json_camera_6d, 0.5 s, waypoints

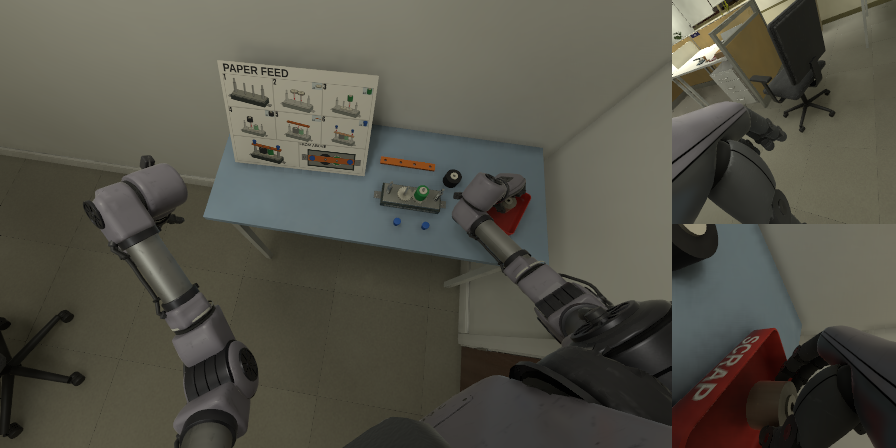R 497 -66 900, 54 53 66, 47 -83 28, 41, tips 15 18 124, 23 75 126, 5 74 125, -12 43 56, -28 40 50. L -402 18 676, -7 20 98, 88 -46 15, 96, tips 15 12 123, 26 -105 124, 5 -106 125, -16 -106 122, -40 -102 103. Base. Camera 887, 0 -31 -95
{"right": {"position": [0.497, -0.066, 0.900], "rotation": [-0.695, -0.160, 0.701, 0.474, -0.835, 0.280], "gripper": 0.041, "thumb": [0.015, 0.018, 0.124], "index": [0.023, 0.075, 0.126], "middle": [0.005, 0.074, 0.125], "ring": [-0.012, 0.043, 0.056], "little": [-0.028, 0.040, 0.050]}, "left": {"position": [-0.402, 0.018, 0.676], "rotation": [-0.477, -0.867, 0.144, 0.877, -0.457, 0.152], "gripper": 0.096, "thumb": [0.015, 0.012, 0.123], "index": [0.026, -0.105, 0.124], "middle": [0.005, -0.106, 0.125], "ring": [-0.016, -0.106, 0.122], "little": [-0.040, -0.102, 0.103]}, "base": [0.000, 0.000, 0.000]}

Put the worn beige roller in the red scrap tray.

{"right": {"position": [0.497, -0.059, 0.919], "rotation": [-0.696, -0.160, 0.700, 0.473, -0.836, 0.279], "gripper": 0.045, "thumb": [0.016, 0.016, 0.124], "index": [0.023, 0.077, 0.126], "middle": [0.005, 0.076, 0.126], "ring": [-0.012, 0.042, 0.056], "little": [-0.027, 0.040, 0.051]}, "left": {"position": [-0.402, 0.018, 0.676], "rotation": [-0.477, -0.867, 0.144, 0.877, -0.457, 0.151], "gripper": 0.096, "thumb": [0.015, 0.012, 0.123], "index": [0.026, -0.105, 0.124], "middle": [0.005, -0.106, 0.125], "ring": [-0.016, -0.106, 0.122], "little": [-0.040, -0.102, 0.103]}, "base": [0.000, 0.000, 0.000]}
